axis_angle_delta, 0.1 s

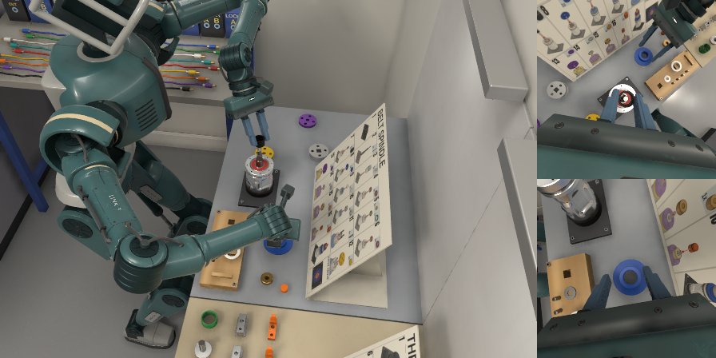R 456 -178 51, -1 50 -86, 100 1 0, 56. L 386 -3 196, 33 -38 -86, -76 -64 -1, 26. Base. Camera 517 -911 1103, -8 65 -76, 99 13 1

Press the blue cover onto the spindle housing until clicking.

right position: 0.0 0.0 0.0
left position: 0.0 0.0 -2.8; rotation: 0.83 0.01 -0.55 0.1; gripper: 1.5
base: 0.0 0.0 0.0
